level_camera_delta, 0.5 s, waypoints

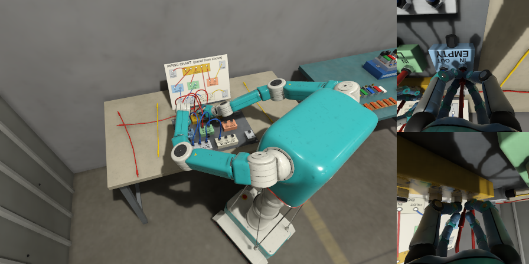R 17 1012 943, -66 62 42, -75 -58 -33, 13, tips 0 -11 118, 13 0 121, 0 15 121, -15 0 121. L -82 1001 806, -6 98 21, -50 15 -85, 9, tips 0 9 121, 9 0 122, 0 -13 123, -13 0 123. Base. Camera 1075, 1 79 62, 100 -1 0

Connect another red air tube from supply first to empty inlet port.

R500501501500500499536t500475507i516500503m500511502r489500502 L500501500500500499525t500513502i514500501m500489500r489500500 B500500500
